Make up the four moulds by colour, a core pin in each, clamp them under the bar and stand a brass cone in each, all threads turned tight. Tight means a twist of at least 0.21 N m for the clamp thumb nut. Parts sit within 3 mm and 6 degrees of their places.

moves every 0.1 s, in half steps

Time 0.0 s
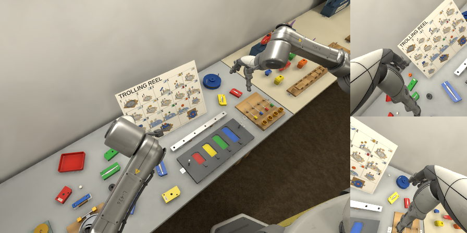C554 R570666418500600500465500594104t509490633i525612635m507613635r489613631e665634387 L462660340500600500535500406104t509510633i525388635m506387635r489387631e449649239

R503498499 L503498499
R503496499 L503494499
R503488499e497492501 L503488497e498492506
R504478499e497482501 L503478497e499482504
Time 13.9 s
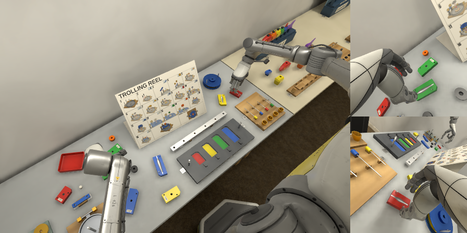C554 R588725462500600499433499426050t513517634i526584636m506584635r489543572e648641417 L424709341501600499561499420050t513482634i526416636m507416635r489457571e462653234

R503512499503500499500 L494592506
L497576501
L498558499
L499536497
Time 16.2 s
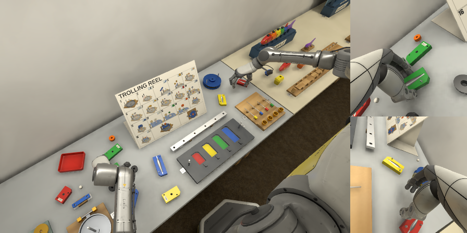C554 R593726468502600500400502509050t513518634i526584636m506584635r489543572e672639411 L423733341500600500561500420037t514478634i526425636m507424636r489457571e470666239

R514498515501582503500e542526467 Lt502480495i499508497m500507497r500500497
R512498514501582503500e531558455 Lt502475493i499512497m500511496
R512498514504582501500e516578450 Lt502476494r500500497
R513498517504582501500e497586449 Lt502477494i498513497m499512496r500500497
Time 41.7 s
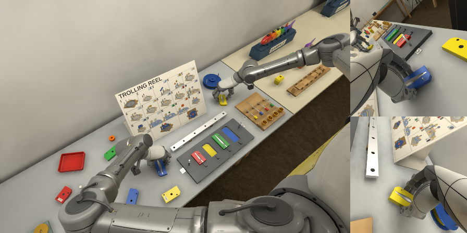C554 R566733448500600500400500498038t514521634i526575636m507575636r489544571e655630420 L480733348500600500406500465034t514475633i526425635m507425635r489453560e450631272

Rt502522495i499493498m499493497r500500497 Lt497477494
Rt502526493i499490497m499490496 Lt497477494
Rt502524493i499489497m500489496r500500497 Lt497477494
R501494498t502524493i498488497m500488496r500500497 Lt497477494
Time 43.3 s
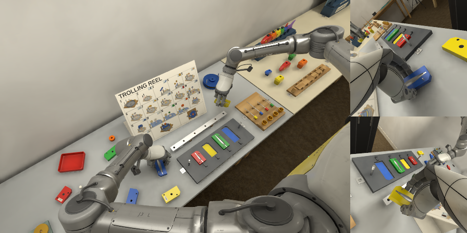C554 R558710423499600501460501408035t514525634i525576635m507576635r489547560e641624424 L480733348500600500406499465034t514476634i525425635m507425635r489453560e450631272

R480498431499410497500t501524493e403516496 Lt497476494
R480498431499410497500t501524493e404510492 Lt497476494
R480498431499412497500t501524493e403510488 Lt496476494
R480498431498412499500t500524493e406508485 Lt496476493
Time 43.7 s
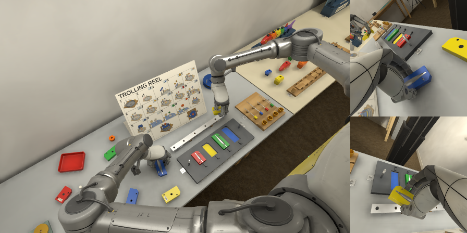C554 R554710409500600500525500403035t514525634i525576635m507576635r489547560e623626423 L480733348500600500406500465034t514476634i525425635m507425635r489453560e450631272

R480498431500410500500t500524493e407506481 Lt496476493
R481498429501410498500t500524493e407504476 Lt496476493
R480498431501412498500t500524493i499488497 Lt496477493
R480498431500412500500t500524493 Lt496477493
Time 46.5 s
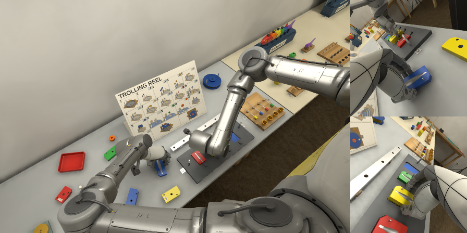C554 R541727367498600500579502561034t514525634i526576635m507576635r489547560e573629399 L479733348500600500406500465034t514476634i525425635m507425635r489453560e450631272

R504504501498500512500t498524493 Lt495477494
R504504499499500510500t498524493 Lt495477494
R504504499t498524493 Lt495477493
Rt498524493 Lt495477493
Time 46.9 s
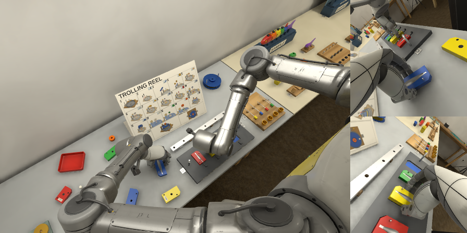C554 R541729367492600499579506561034t514525634i526576635m507576635r489547560e575629401 L480733348500600500406500465034t514476634i526425635m507425635r489453560e450631272

R504500499t498524493 Lt495477493
Rt498524493 Lt495477493
R504502499502500494500t498524493 Lt495477494i499511497
R501504498502500488500t498524493 Lt495477494
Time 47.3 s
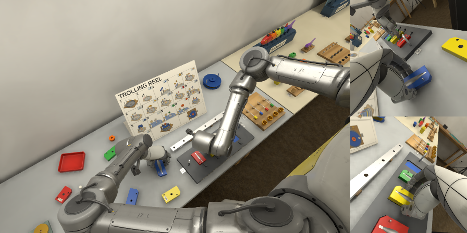C554 R541729367495600500579504561035t514525634i526575635m507575635r489547560e574630400 L480733348500600500406500465034t514476633i526425635m507425635r489453560e450631272

R499504497502500488500t498524493 Lt495477494
Rt498524494i499489498 Lt495477494
Rt498524494 Lt495477494
R502500501500500500500t498524493 Lt495476494i499510498
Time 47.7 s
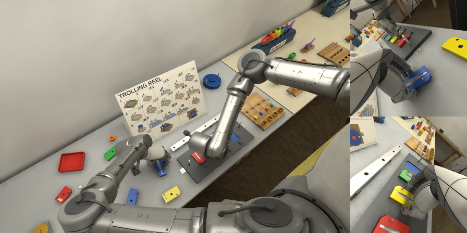C554 R541730367500600500579500561035t514525634i526575635m507575635r489547560e572630398 L480733348500600500406500465034t514476634i526425635m507425635r489453560e450631272

Rt498524493 Lt495476494
Rt498524493 Lt495476494
R503502499t498513497i499494499m500493498 Lt495477493
Rt500501500i500499500m500499500 Lt495477493
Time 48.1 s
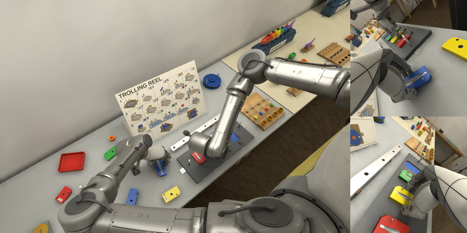C554 R541730367500600501579500561035t514524634i526576635m507576635r489547560e572631398 L480733348500600500406500465034t514476634i526425635m507425635r489453560e450631272

Rt500499500i500501500m500501500 Lt495477493
Lt495477493
Rt500499500i500501500m500501500 Lt495477493
R503500499i500502500m500501500 Lt495477494
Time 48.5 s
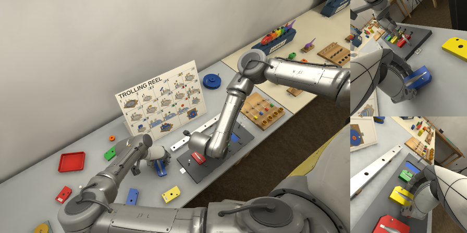C554 R541730366500600501579500561038t514523634i526577635m507577635r489547560e572631398 L480733348500600500406500465034t514476633i526425635m507425635r489453560e450631272

R504494499t499496500i500504500m500504500 Lt495477494
R504484501i500505500m500504500 Lt495477494
R502466501i500503500 Lt495477494
R503444499t500499500i500501500r500498505 Lt495477493
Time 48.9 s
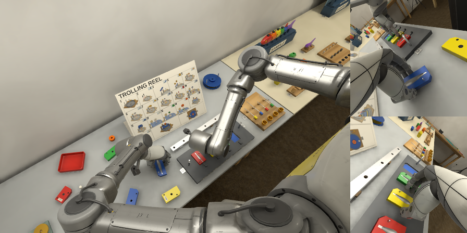C554 R541725367500600500579500561046t513519634i526582635m507581635r489547560e572628399 L479733348500600500406500465034t514476633i526425635m507425635r489453560e450631272

R503430499t500501500 Lt495477493
R503426499r500499506 Lt495477494
R502434501r500499506 Lt495477494
R502454501r500499505e494454506 Lt495477494
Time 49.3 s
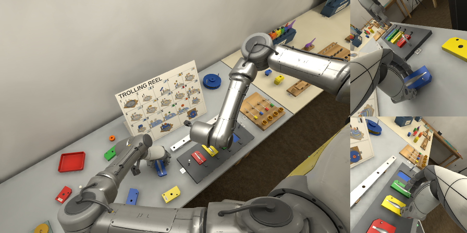C554 R541710366499600500579500561045t514520634i526582635m507581635r489544569e573618402 L480733348500600500406500465034t514476633i526425635m507425635r489453560e450631272

R504474501r500499504e490466499 Lt495477494
R503488499 Lt495477494
Lt495477494
Lt495477494
Lt495477494
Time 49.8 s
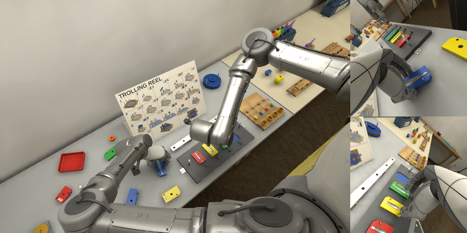C554 R541708366500600500579500561045t514520634i526582635m507581635r489544571e571613402 L480733348500600500406500465034t514476634i526425635m507425635r489453560e450631272

Ri500501500 Lt495477494
Rt499494502i498508502m499490495 Lt495477494
Rt497483502i495519502m498477480 Lt495477494
Rt496475500i494525500m499469460 Lt495477494
Rt497477497i494521497m501478455 Lt495477494
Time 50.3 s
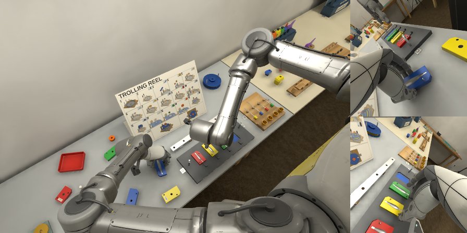C554 R541708366500600500579500561059t511503636i521601637m505556612r489544571e571614402 L480733348500600500406500465034t514476634i526425635m507425635r489453560e450631272

Ri495511497m501490473 Lt495477494
Rm501497490 Lt495477494
Rm500500494 Lt495477494
Rm500501495 Lt495477494
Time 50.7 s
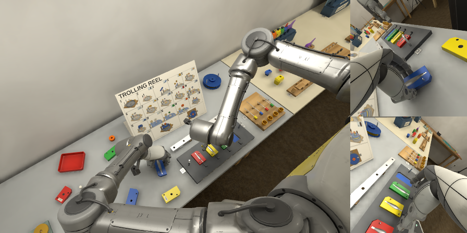C554 R541708366500600500579500561073t509490633i517612634m507546583r489544571e571614402 L480733348500600500406500465034t514476634i526425635m507425635r489453560e450631272

Lt495477494
Lt495477494
Lt495477494
Lt495477494
Lt495477494
Lt495477494
Lt495477494
Lt496477494
R513498506500510500500t501507501i500493501 Lt496477494
R531498520500526500500t502510501i500489501 Lt496477494
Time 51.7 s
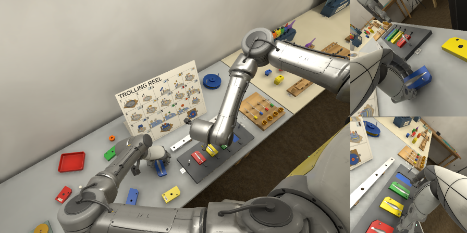C554 R541708367500600501581500559071t509492633i517610635m507547580r489544571e572614403 L479733348500600500406500465034t514476634i526425635m507425635r489453560e450631272

R548500534500544500500t502512501i500488501 Lt496477494
R560502542500556500500t502510500i500489500 Lt496477494
R572502550498566499500t502510500i500490500 Lt496477494
R582500558498578499500t502510500i500490500 Lt496477494
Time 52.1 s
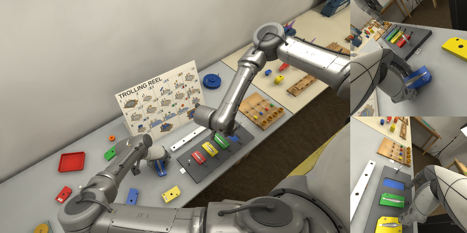C554 R553708376500600500597500523048t511506634i517594636m507547580r489544571e586614413 L480733348500600500406500465034t514476634i526425635m507425635r489453560e450631272

R591502563500586500500t502511500i500490500 Lt496477494
R592502565500586500500t502511500i500489500e630486552 Lt496477494
R591502565498586499500t502510500i500489500e632484540 Lt496477494
R591500565498586499500t501508500i499489500e640484530 Lt496477494
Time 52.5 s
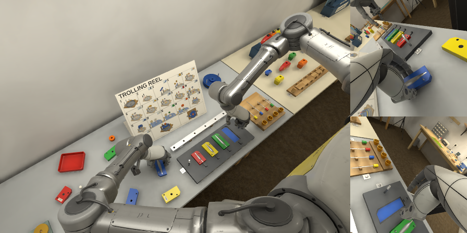C554 R573709390500600500591500459028t513519634i517580636m507547580r489544571e614612424 L480733348500600500406500465034t514476634i526425635m507425635r489453560e450631272

R590500567500586500500t501507500e641486518 Lt496477494
R591502565500586500500t501507500i500494499e639484507 Lt496477494
R592502565500588500500t499498500e636480495 Lt496477494m499511496
R592502565500586500500t500504499i501491498m500500499r500500499e631480485 Lt496477494
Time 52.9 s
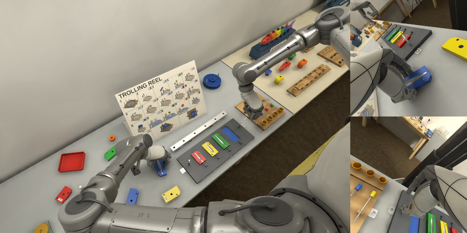C554 R592710404500600500547500412017t515526634i516572635m507547580r489544571e646607426 L480733348500600500406500465034t514476634i526425635m507425635r489453560e450631272

R591502565500586500500t500501500i500500501m500500501r500499500e619480477 Lt496477494
R589502562500586500500t501504500i500500501m500500501e612476471 Lt496477494i499511497
R589500562500586500500t500503501e600478465 Lt496477494
R589500562500586500500t500503500i500496499e592478462 Lt496477494
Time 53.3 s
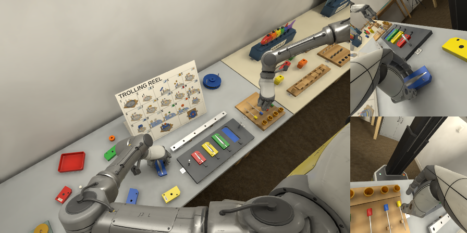C554 R611710418500600500484500401014t515529634i517571636m507547581r489543571e671602419 L480733348500600500406499465034t514476634i526426635m507425635r489453560e450631272

R589502564500586500500t501511497i502487496m500500497r500501498e580478460 Lt496476494
R589502564500586500500t500501500i499501500m500500499r500501500e572482460 Lt496476494
R577516554502574501500i499505501e549494472 Lt496476494
R555544537502552501500m500500502r500500501 Lt496476494
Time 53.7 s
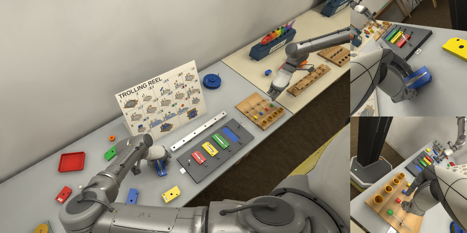C554 R630712432500600500429500429009t516532634i517568635m507547579r489544571e687598411 L480733348499600500406499465034t514476634i526426635m507425635r489453560e450631272

R529560520500530500500m500500501 Lt496476493i498510497
R510554507 Lt496476493
R501536498 Lt496476493
Lt496477494
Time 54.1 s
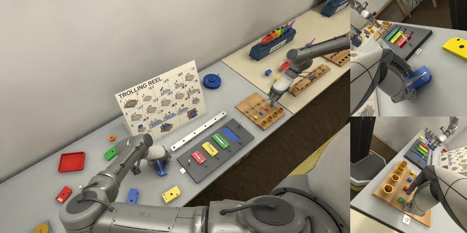C554 R634723435500600499420499440011t515531634i517570635m507547580r489544571e686605411 L480733348500600500406499465034t514476634i526425635m507425635r489453560e450631272

Lt496477494
R499496496502500501500 Lt496477494
Lt496477494
Lt496477494
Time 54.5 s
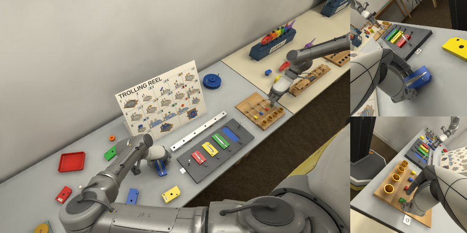C554 R634724435500600500420500440011t515531634i517570635m507547580r489544571e686605411 L480733348499600500406499465034t514476634i526425635m507425635r489453560e450631272

Lt496477494
Lt496477494
R497496497 Lt496477494
R495496496 Lt496477494
Lt496477494
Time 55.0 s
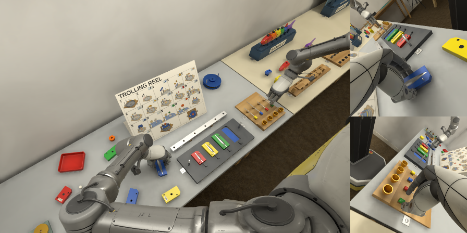C554 R633723434500600500420500440011t515531634i517570635m507547580r489544571e686605411 L480733348499600500406499465034t514476634i526425635m507425635r489453560e450631272

Lt496477494
Lt496477494
Lt496477494
R497498495 L497498495t496477494 B500499500
R492498491 L492498491t496477494 B500496500
R487498488 L487498488t496477494 B500492500
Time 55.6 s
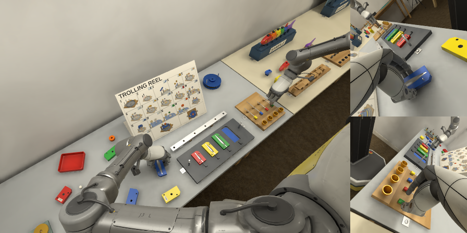C554 R633723434500600500420500440011t515531634i517570635m507547580r489544571e687605412 L479733348500600500406499465034t514476634i526425635m507425635r489453560e450631272

R486498485 L485498487t496477494 B500490500
R483500486 L484498484t496477494 B500488500
R483498486 L484498484t496477494m500510497 B500488500
R486498485e489496507 L485498487t496477494 B500490500
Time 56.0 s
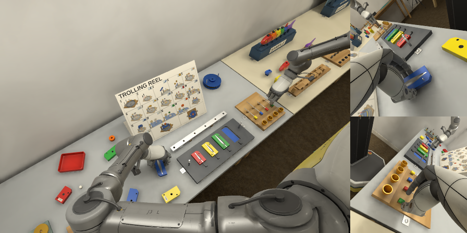C554 R633723435500600500420500440011t515531634i517570635m507547580r489544571e690605415 L480733348499600500406499465034t514476634i526425635m507425635r489453560e454631272

R489498488 L488498490t496477494e499496502 B500493500
Lt496477494
R497496495 L497498495t496477494
Lt496477493
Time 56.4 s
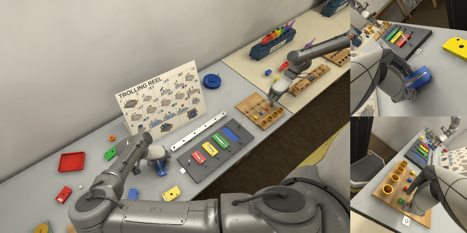C554 R633723434500600500420500440011t515531634i517570635m507547580r489544571e690604417 L480733348500600500406499465034t514476634i526425635m508425635r489453560e455630273

Lt496477493
Lt496477494
Lt496477494
Lt496477494
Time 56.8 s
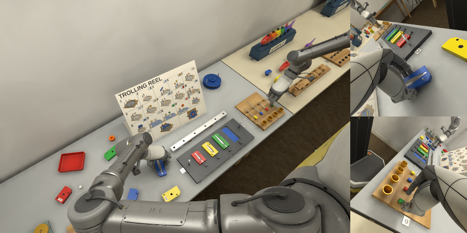C554 R633723434500600500420500440011t515531634i517570635m507547580r489544571e690604417 L480733348500600500406499465034t514476634i526425635m508425635r489453560e455630273

Lt496477494
Lt496477494
Lt496477494
Lt496475493i499511497m499511496
R501510496 L501484498t496474493i499512497m499512496
R501524496t500502500 L501464498t496474493
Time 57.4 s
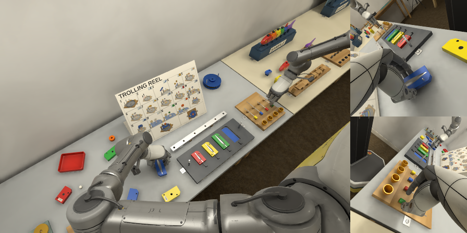C554 R633725434500600500420500440011t515531634i517570635m507547580r489544571e690605417 L480731348499600500406499465034t514476634i526425635m507425635r489453560e454629272

R501530496t501505500i500497500 L504436499500504500500t496474493
R501528496t501505500i500496500 L510412503500508500500t496474493
R501518498t501505500i500496500 L532412512500528500500t496474493e492456525
R499506497t501504500i501496500 L558426523500552500500t496474493e500472559
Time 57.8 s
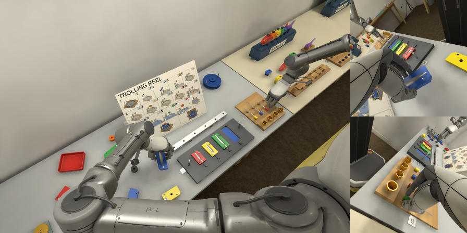C554 R633730434500600500420500440004t516537634i517566635m507547580r489544571e688610418 L484714350499600500402499479034t514476634i526425635m507425635r489453560e452620272

Rt501504500i501496500 L578452533500570500500t496474492e512496592
Rt500504500i500496500 L590478541499580497500t496474492e526516615
Rt500506498i500494498m500500499 L595492543498584499500t496474492e540524632
Rt501516494i502484494m500500497r500500497 L596496541498586499500t496474493e550522632
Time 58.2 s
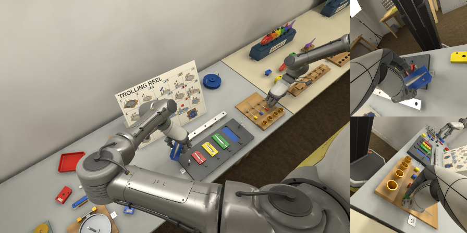C554 R633730434500600500420500440000t517539634i517563635m507547580r489544571e688610418 L503710359499600500407499537034t514475634i526425635m507425635r489453560e457621293

Rt503525489i505476489m500500496 L596498541500586500500t496474493e562518633
Rt503525489i505476489r500500497 L595498539500586500500t496474493e574516631
Rt503525490i505475489m500500497r500500497 L595498539500586500500t496474492e584512625
Rt502525490m500500497r500500497 L595498539500584500500t496474492e592508618
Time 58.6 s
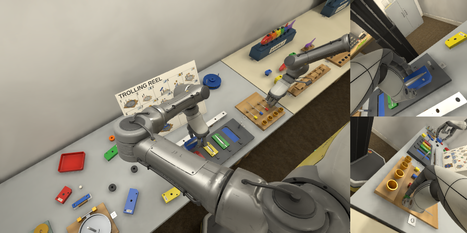C554 R633731434500600500420500440000t517540634i517563635m507547576r489544567e688610418 L523710368500600500448500586034t514476634i526425635m507425635r489453560e471624320

Rt503525490m500500497r500500497 L594498541500584500500t497474492
Rt503525489m500500497r500501497 L592496540500584500500t497474493
Rt502525489m500500497r500501497 L593496538502584501500t497474493
Rt502525490m500500497r500501497 L593498538502584501500t497474493e619498580
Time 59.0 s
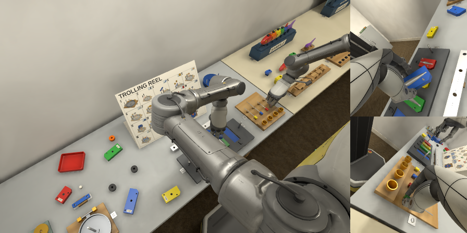C554 R633731434500600500420500440000t517540634i517563635m507548572r489545563e688609418 L544710377501600500510500600034t514476634i526425635m507425635r489453560e494626341

Rt502525490m500500497 L593498538502584501500t497474492e622494571
Rt502525490m500500497r500501498 L593498538502584501500t497474492e620496557
Rt502525490m500501497 L587510536502580501500t497474492e616504544
Rt502525490r500501499 L579526534502574501500t497474492
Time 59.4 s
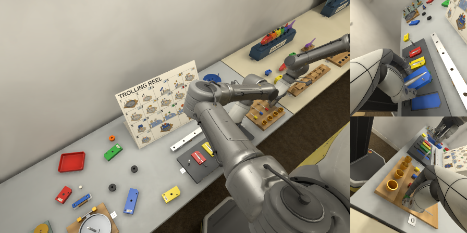C554 R633731434500600500420500440000t517540634i517563635m507548568r489546561e688609418 L563712386500600499565501576034t514475634i526425635m507425635r489453560e519625353

Rt502525490 L555548524502552501500t497474493e582542507
Rt502525490 L530566510503528499500t497474493e553562492
Rt502525489 L510564501503512499500t497474492e532556485
Rt502525489 L501550498t497474492e521548486
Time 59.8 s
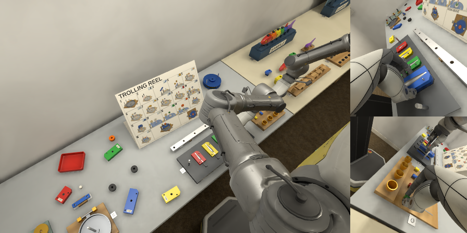C554 R633730434500600500420500440000t517540634i517563635m507549568r489546560e688609418 L569724388500600499579501561034t514476634i526425635m507425635r489453560e532635353

Rt502525489 L497530497t497474492e510532488
Rt502525490 Lt497474492
Rt502524490 Lt497474493
Rt502524490 Lt497474493
Rt502525489 Lt497474492
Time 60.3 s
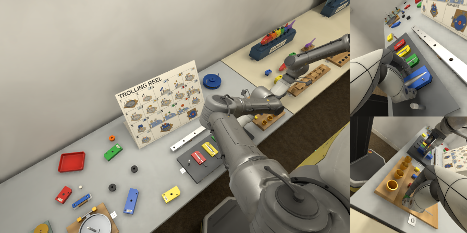C554 R633731434500600500420500440000t517540634i517563635m507549568r489546560e688609418 L569727388500600500579500561034t514476634i526425635m507425635r489453560e533639351

Rt502525490 Lt497474492
Rt502525490 Lt497474492
Rt502525489 L497498495t497474492i498512497
Rt502525489 Lt497474492
Rt502525489 Lt497474493
Rt501524490 Lt497474493
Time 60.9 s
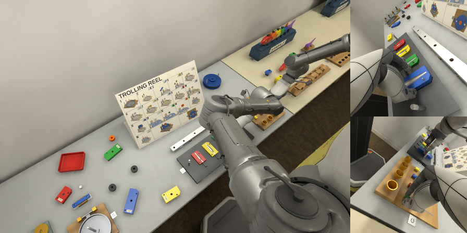C554 R633731434500600500420500440000t517541634i517563635m507549568r489546560e688609418 L569727388500600500579500561034t514475634i526425635m507425635r489453560e532639351

Rt501524490 Lt497474493
Rt501524490 L499498497503500499500t497474492
Rt501524489 L499502497508500494500t497474492
Rt501524489 L497504497513498494500t497474492
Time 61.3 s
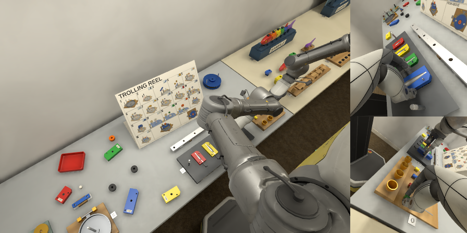C554 R633731434500600500420500440000t517540634i517563635m507549568r489546560e688609418 L569728388502600504579496561034t514475634i526425635m507425635r489453560e531639351

Rt501524490 L497502495510498495500t497474492
Rt501524490 L499500496t497474493
Rt501524490 L499500496t497474493
Rt501524490 L500500494t497474492
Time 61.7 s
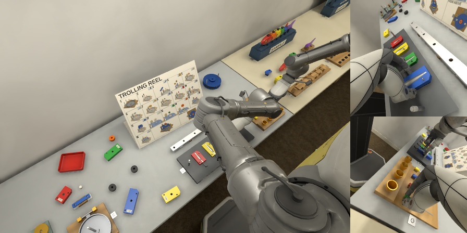C554 R633731434500600500420500440000t517540634i517563635m507549568r489546560e688609418 L569729388504600507578493562034t514475634i526425635m507425635r489453560e528639350

Rt501524490 L500500494t497474492
Rt501524490 L499500496495500503500t497474492
Rt501524490 L501504498490500505500t497474492
Rt501524490i505474488 L502504501489500507500t497474492
